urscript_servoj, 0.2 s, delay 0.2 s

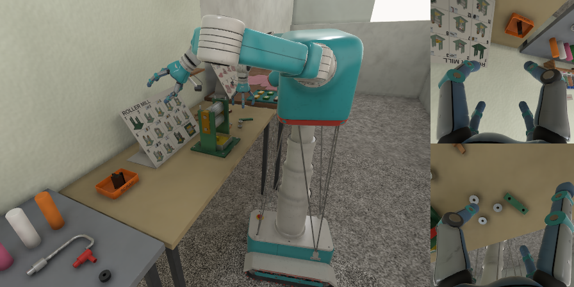R joints 52 80 -74 132 -108 71 59, 314 -322 129, 0 1 -100, -99 -13 -1, 101, tips 0 -57 123, 96 0 109, 0 57 123, -96 0 109. L joints 97 67 -85 121 -128 75 -135, 545 237 382, 77 10 -63, -53 66 -54, 96, tips 0 55 123, 55 0 123, 0 -55 123, -55 0 123. Torso joints 490. Base. Camera 152 1015 619, 22 -84 -49, -97 -22 -6
servoj([0.9149, 1.3893, -1.2842, 2.2993, -1.8820, 1.2474, 1.0221]) # right
rq_move(51) # right
set_thumb([0.000, -0.057, 0.123]) # right
set_index([0.096, 0.000, 0.109]) # right
set_middle([0.000, 0.057, 0.123]) # right
set_ring([-0.096, 0.000, 0.109]) # right
servoj([1.6923, 1.1743, -1.4851, 2.1168, -2.2379, 1.3117, -2.3497]) # left
rq_move(60) # left
set_thumb([0.000, 0.055, 0.123]) # left
set_index([0.055, 0.000, 0.123]) # left
set_middle([0.000, -0.055, 0.123]) # left
set_ring([-0.055, 0.000, 0.123]) # left
set_torso([0.490])
set_base([0.000, 0.000, 0.0000])

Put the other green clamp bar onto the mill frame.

servoj([0.7413, 1.3925, -1.3600, 2.1760, -2.0521, 1.0675, 0.8291]) # right
servoj([1.6915, 1.1744, -1.4856, 2.1164, -2.2385, 1.3111, -2.3498]) # left
set_ring([-0.056, 0.000, 0.123]) # left
set_base([0.000, 0.000, -0.0004])
